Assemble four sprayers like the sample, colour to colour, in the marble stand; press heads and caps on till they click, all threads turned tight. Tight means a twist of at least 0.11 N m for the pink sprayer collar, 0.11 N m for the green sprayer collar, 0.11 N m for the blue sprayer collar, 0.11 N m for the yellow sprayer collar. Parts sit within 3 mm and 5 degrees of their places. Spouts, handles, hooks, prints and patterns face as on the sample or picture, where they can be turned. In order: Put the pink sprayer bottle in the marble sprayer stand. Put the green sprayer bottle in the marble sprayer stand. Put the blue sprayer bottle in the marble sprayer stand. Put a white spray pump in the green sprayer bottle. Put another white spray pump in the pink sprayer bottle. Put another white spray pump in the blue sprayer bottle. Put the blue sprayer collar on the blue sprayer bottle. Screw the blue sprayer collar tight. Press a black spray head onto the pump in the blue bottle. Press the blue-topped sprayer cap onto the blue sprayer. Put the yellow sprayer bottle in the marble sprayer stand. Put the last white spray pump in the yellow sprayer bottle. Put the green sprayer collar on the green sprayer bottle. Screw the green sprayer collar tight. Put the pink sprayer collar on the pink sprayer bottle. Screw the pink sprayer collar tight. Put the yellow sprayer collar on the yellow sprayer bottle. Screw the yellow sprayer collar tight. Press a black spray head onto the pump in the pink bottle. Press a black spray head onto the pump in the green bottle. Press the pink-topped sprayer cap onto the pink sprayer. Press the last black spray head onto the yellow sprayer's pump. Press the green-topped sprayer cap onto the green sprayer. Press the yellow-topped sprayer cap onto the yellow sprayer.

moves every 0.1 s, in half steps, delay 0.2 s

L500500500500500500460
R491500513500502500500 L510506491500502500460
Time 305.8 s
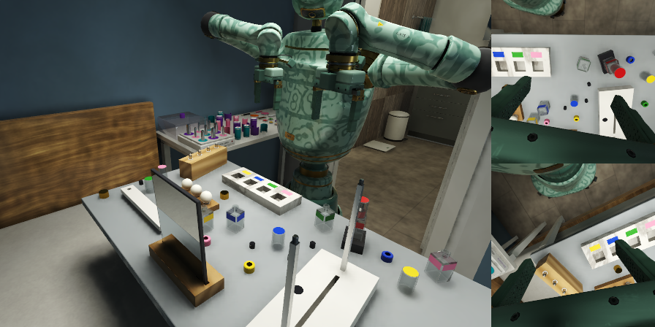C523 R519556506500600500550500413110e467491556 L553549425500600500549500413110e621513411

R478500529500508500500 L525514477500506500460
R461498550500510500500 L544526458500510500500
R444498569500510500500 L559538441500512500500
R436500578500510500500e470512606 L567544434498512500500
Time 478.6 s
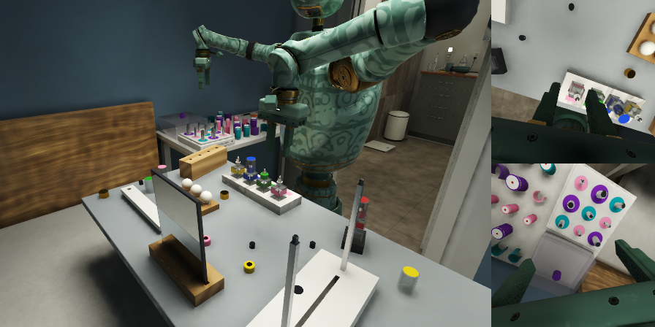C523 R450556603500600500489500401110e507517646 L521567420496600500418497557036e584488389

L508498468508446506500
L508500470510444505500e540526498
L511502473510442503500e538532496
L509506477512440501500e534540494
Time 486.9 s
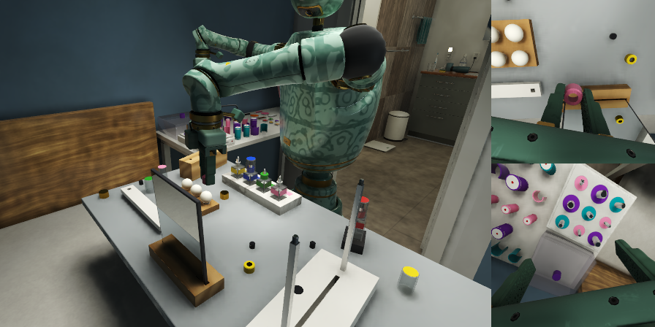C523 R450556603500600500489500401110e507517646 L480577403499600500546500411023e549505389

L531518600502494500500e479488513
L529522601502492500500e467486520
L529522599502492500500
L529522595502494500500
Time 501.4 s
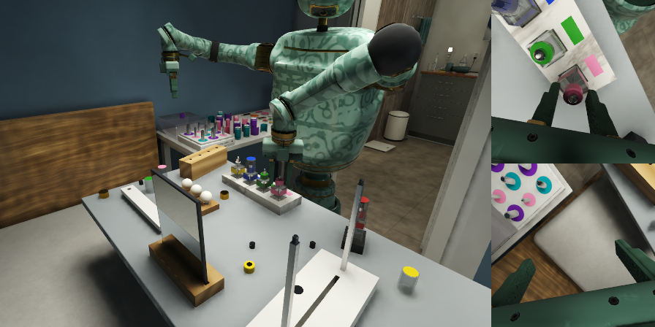C523 R427556547500600500529500404110e463517609 L527599441500600500600500492031e568504397

hold
L500500500500510500500
L500500500500550500500
L502500500500590500500
L502500500498606500500
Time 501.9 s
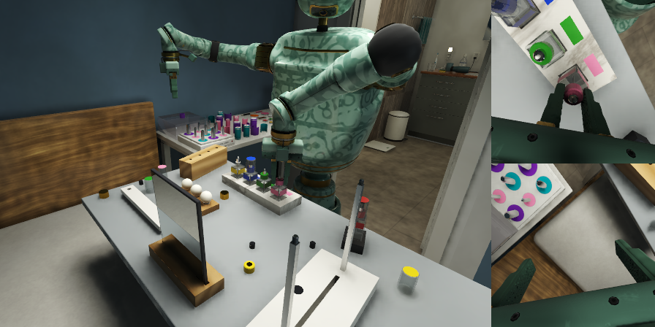C523 R427556547500600500529500404110e463517609 L526599441500600500599500489024e568504397

L500500500498608500500
L500500500500610500500
L502500500500610500500
L502500500498610500500
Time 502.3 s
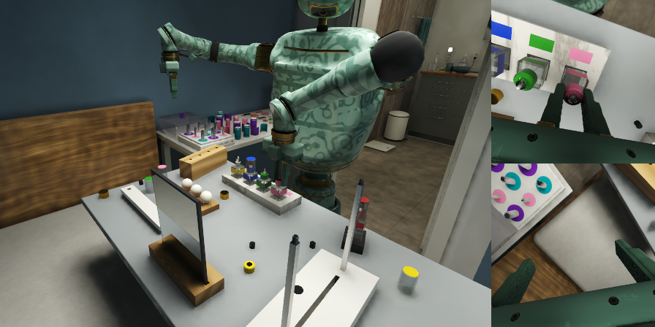C523 R427556547500600500529500404110e463517609 L526599441500600500557500418024e570509395

L502500500498610500500
L502500500498608498500
L502500500498608498500
L502500500498610498500
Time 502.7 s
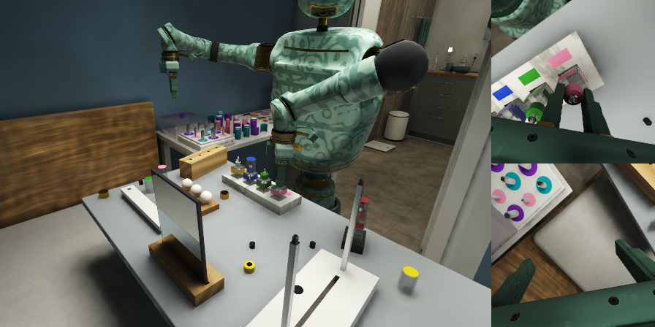C523 R427556547500600500529500404110e463517609 L526599441499600500487500401024e572511394

L502500498498610500500
L502500498498610500500
L502500498498610500500
L500500498498608498500
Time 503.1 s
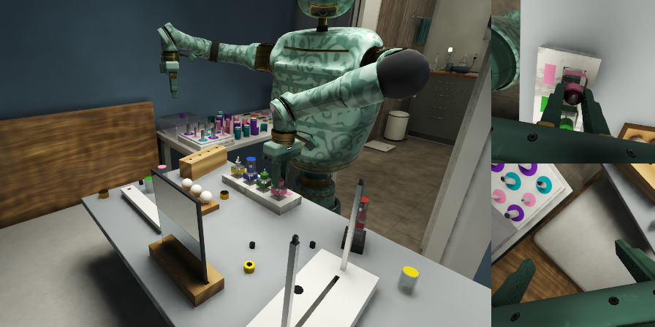C523 R427556547500600500529500404110e463517609 L527599441500600501418500443024e573515393

L500500498498608500500
L500500498498610500500
L500500498498610500500
L500500498498608500500
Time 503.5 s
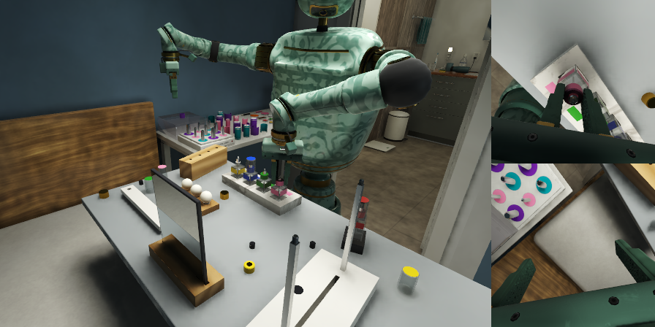C523 R427556547500600500529500404110e463517609 L527599441500600501403500523024e575518392

L500500498498610502500
L500500498498608502500
L500500500498608500500
L500500500498608500500
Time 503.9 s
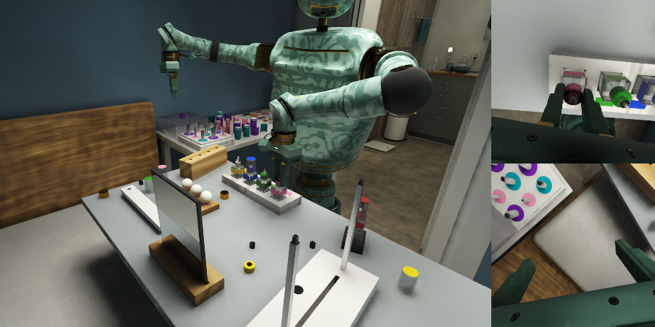C523 R427556547500600500529500404110e463517609 L527599441500600501452500588024e576522392

L500500500500610500500
L500500500500610500500
L500500500500602502500
L500500500500578502500
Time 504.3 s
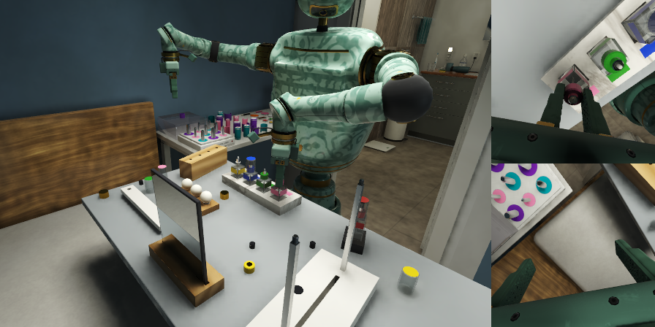C523 R427556547500600500529500404110e463517609 L527599441501600500533500594024e576526392

L500500500500550500500
L500500500500524500500
L500500500500508500500
hold
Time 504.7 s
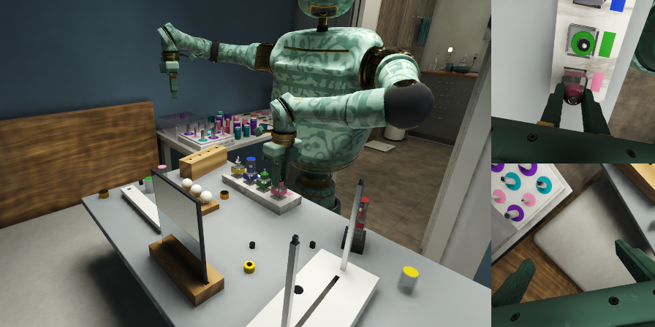C523 R427556547500600500529500404110e463517609 L527599441500600500582500558024e578528392

hold
L500500500498500500512
hold
hold
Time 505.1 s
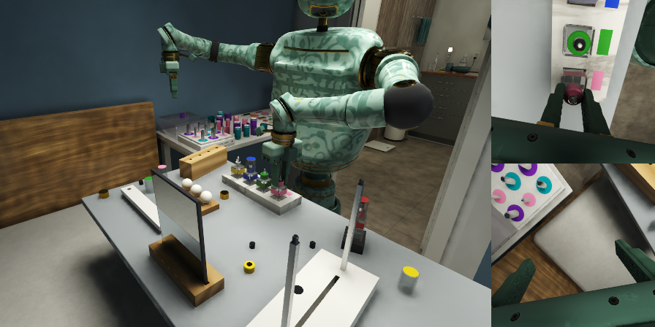C523 R427556547500600500529500404110e463517609 L527599441500600500583500556024e578528392

hold
L502500500500488502500
L500500502502446502500
L500498502502408500500
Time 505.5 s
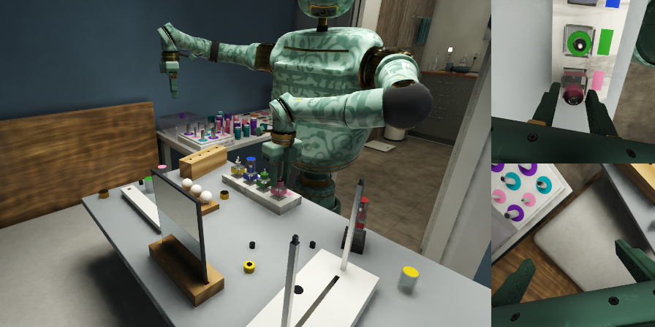C523 R427556547500600500529500404110e463517609 L526599440500600499582500557036e577528392

L500498500500392500500
L502500500500388500500
L502500500500386500500e494478500
L500498500500386500500
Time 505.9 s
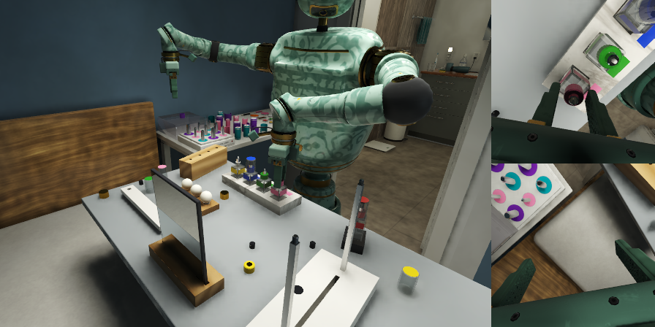C523 R427556547500600500529500404110e463517609 L527599441500600500516500599036e577525392

L500498500500386502500
L500498500500388502500
L502500500502388500500
L500500502502388500500
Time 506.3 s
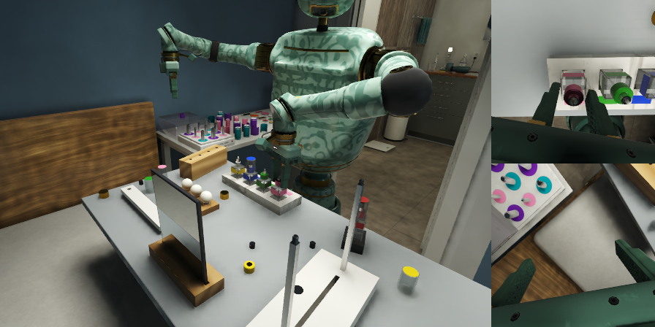C523 R427556547500600500529500404110e463517609 L527599440500600500435500576036e575521392

L500500502500388500500
L500498500500386500500
L502498500500388500500
L502498500500388500500
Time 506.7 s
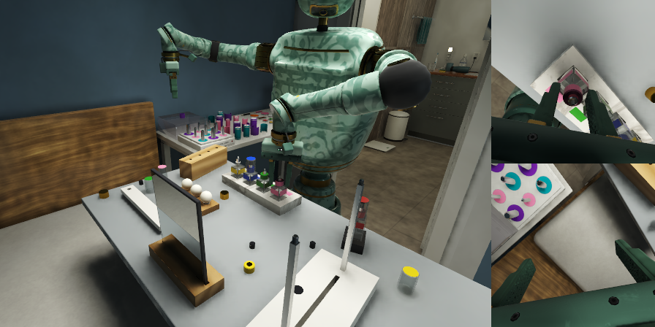C523 R427556547500600500529500404110e463517609 L526599441500600500401500511036e574519393

L500500500500388502500
L500500502502388502500
L502498500502388500500
L502498500502388500500
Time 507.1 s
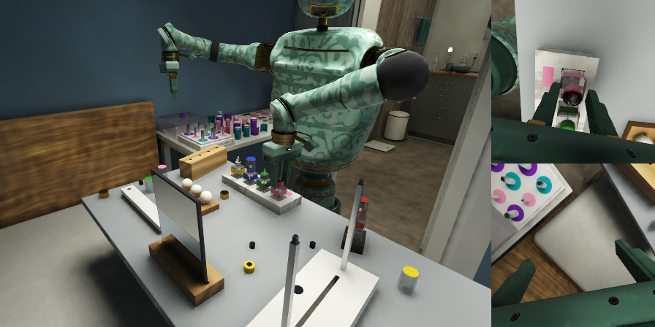C523 R427556547500600500529500404110e463517609 L526599441499600500427499432036e573515393

L500500500500388500500
L500500500500386500500
L500498502500386500500
L500498500500388502500
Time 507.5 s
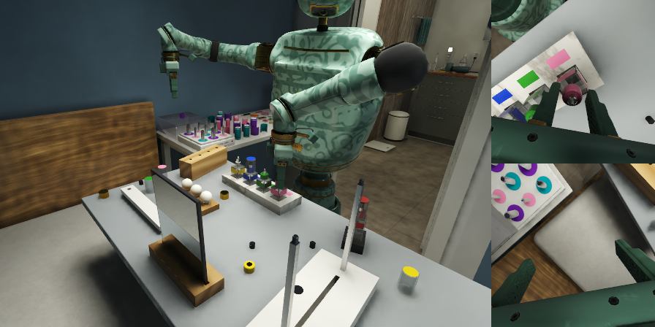C523 R427556547500600500529500404110e463517609 L527599440500600500504500400036e571512394

L502500500502388502500
L502500500502388502500
L502500502502386500500
L500498502500398500500
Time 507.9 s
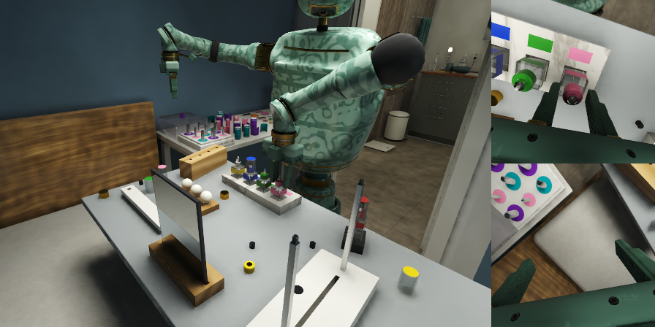C523 R427556547500600500529500404110e463517609 L527599440500600500585500447036e570507395

L500498500500440500500
L500498500500482500500
hold
hold
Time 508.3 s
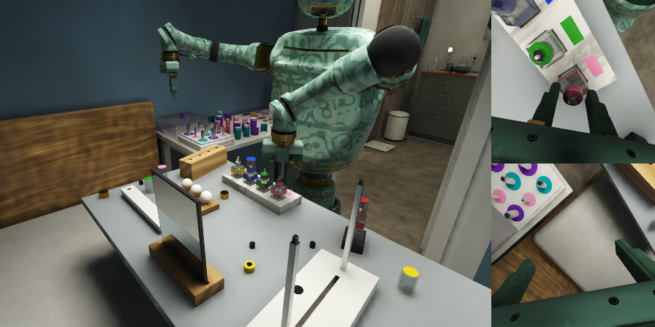C523 R427556547500600500529500404110e463517609 L527599441500600500600500493036e568505397

L500500500500500500464
hold
hold
hold
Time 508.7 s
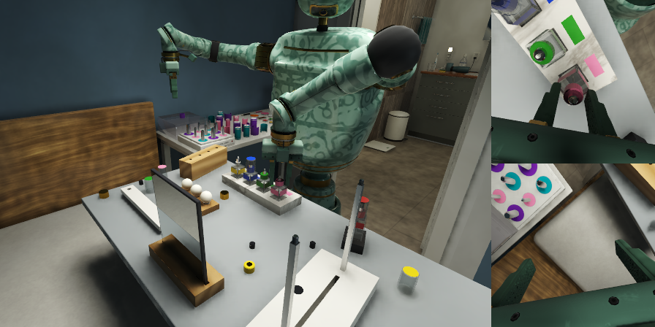C523 R427556547500600500529500404110e463517609 L526599440500600500600500493024e568505397

L502500500500512500500
L502500500500552500500
L502500502500590500500
L502500500500604500500
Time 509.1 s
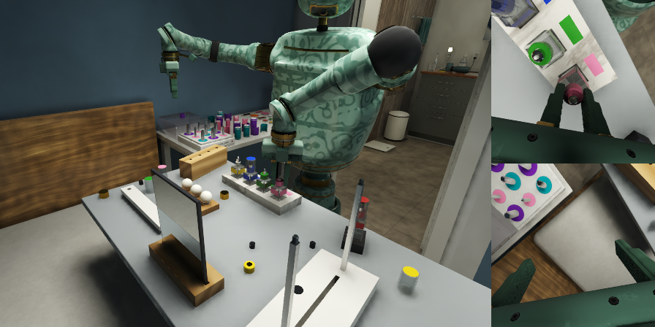C523 R427556547500600500529500404110e463517609 L526599440500600500599500484024e568505396

L502500500498608500500
L502500500498608498500
L502500500498610498500
L502500500498610498500
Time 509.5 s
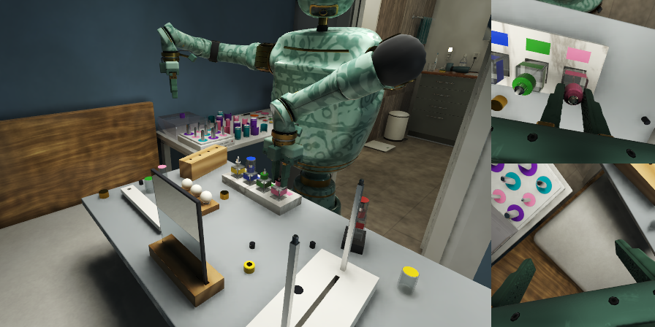C523 R427556547500600500529500404110e463517609 L526599441499600500557500418024e570508395

L502500500498610498500
L502500500498608498500
L502500498498608500500
L502500498498610500500
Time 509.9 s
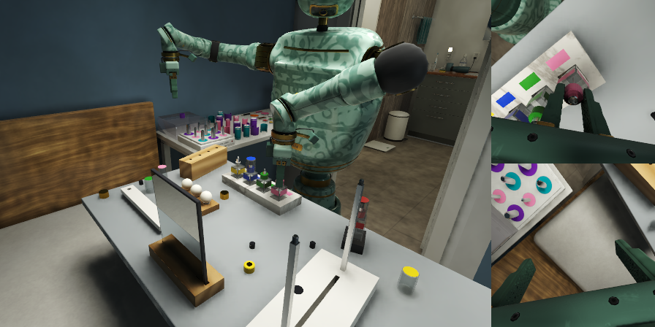C523 R427556547500600500529500404110e463517609 L526599441499600500477500403024e572512394

L502500498498610498500
L500500498498610498500
L500500498498608500500
L502500498498608500500
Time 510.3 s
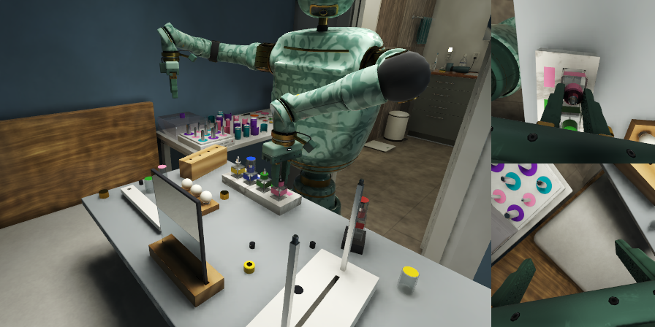C523 R427556547500600500529500404110e463517609 L527599441500600501412500452024e573515393

L502500498498608502500
L500500498498610500500
L500500498498610500500
L500500500498610500500
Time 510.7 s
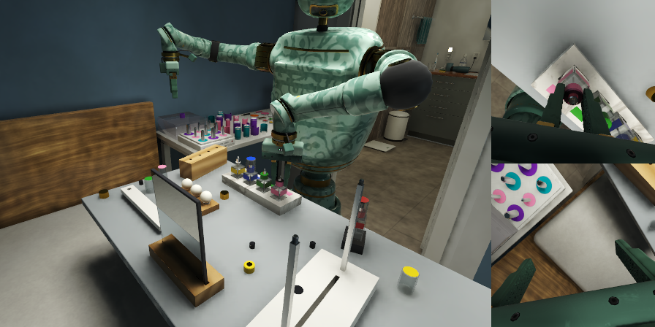C523 R427556547500600500529500404110e463517609 L527599441500600501405500532024e575519392

L500500500498608502500
L500500500498608502500
L500500500500610500500
L500500500500610500500
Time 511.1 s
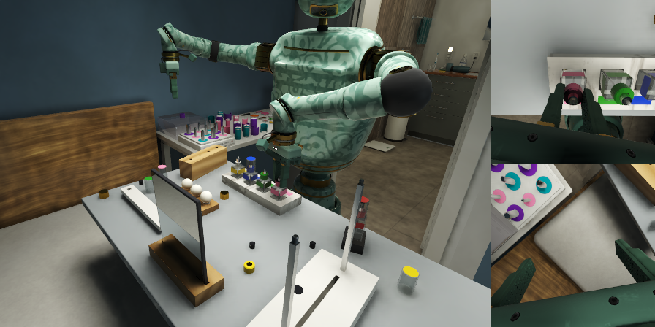C523 R427556547500600500529500404110e463517609 L527600441500600500470500595024e576523392

L500500500500608500500
L500500500500610500500
L500500500500604500500
L500500500500580500500
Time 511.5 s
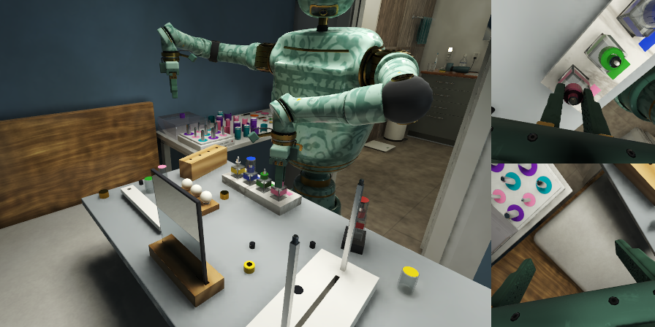C523 R427556547500600500529500404110e463517609 L527600441501600500551500586024e577526392

L500500500500554500500
L500500500500526500500
hold
hold
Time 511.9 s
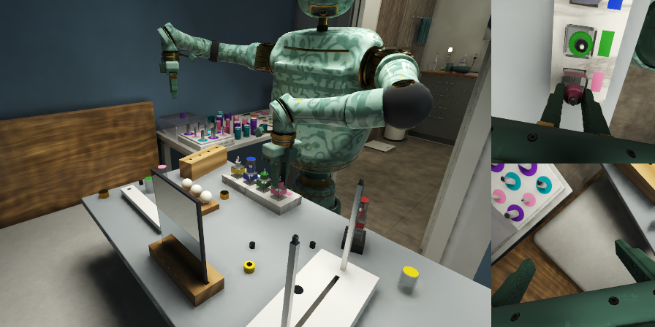C523 R427556547500600500529500404110e463517609 L527600441501600500583499556024e577528392

L502500500500500502512
hold
hold
hold
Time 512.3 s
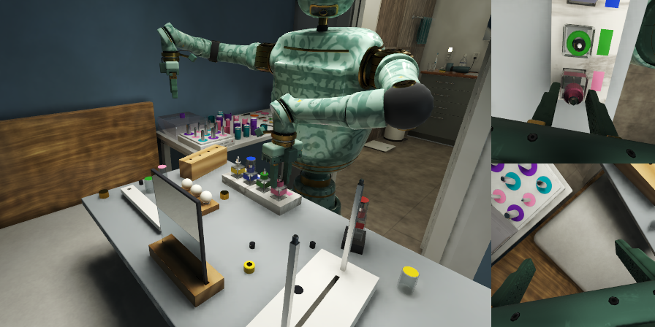C523 R427556547500600500529500404110e463517609 L527600440500600500583500556036e578528392

L500498500500490500500
L500498500500450500500
L500500502500412500500
L500500502500398500500
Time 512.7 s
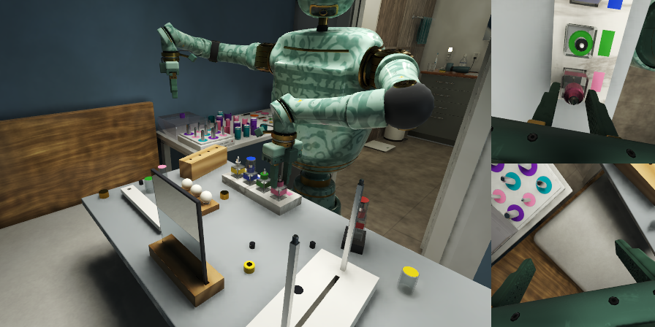C523 R427556547500600500529500404110e463517609 L527600440500600500578500563036e578528392

L500498500500396500500
L502498500502394500500e494478500
L502500500502394500500
L500500500500394500500
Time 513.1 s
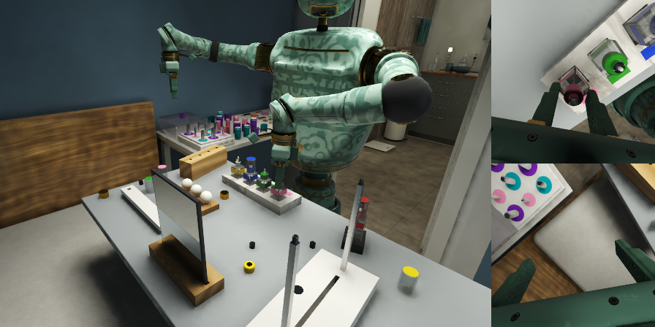C523 R427556547500600500529500404110e463517609 L527600441500600500511500599036e576526392

L500498500500394500500
L502498500500396500500
L500498500500396500500
L500500502500394500500
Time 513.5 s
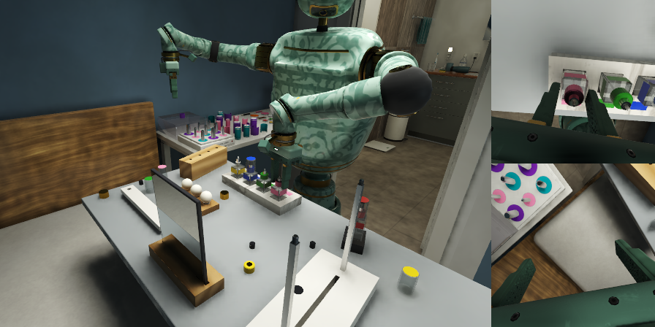C523 R427556547500600500529500404110e463517609 L527600441500600500436500577036e575522392

L500500502500394500500
L502500500500394500500
L502498500502404502500
L500498500500444502500
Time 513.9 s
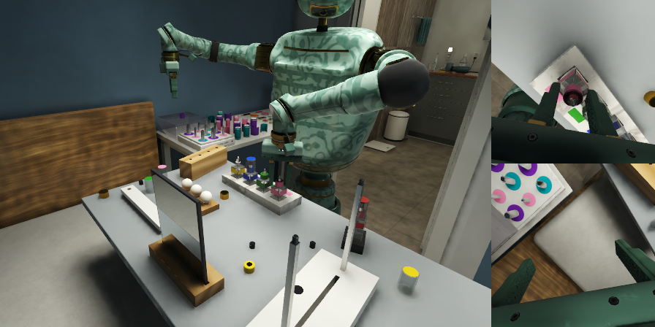C523 R427556547500600500529500404110e463517609 L526600441500600500400500507036e574518393

L500500500500484500500
hold
L502500500500500500500
hold
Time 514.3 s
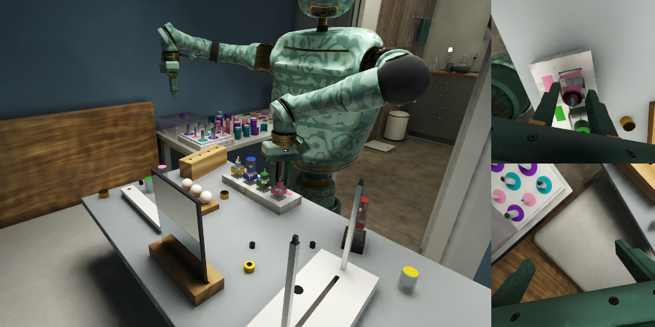C523 R427556547500600500529500404110e463517609 L526600441500600500404500472036e573517393

hold
L500498502500500500464
hold
hold
hold
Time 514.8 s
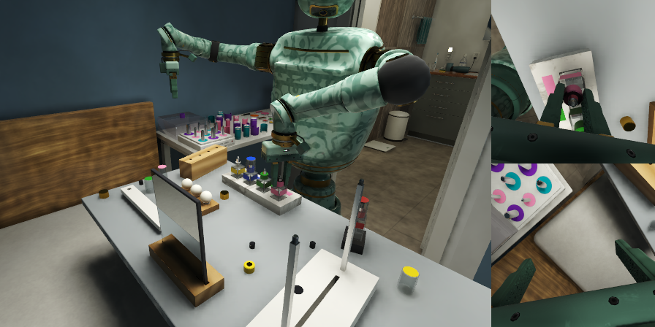C523 R427556547500600500529500404110e463517609 L527600441500600500404500472024e573517393

L500500500500512500500
L500500500500552500500
L500500500500590500500
L500500500500606500500
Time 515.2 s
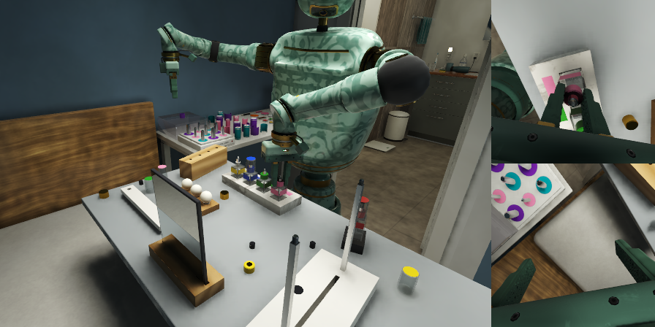C523 R427556547500600500529500404110e463517609 L527600441500600500402500481024e573517393

L500500500500608500500
L502500500498608500500
L502500500498610500500
L502500500500610500500
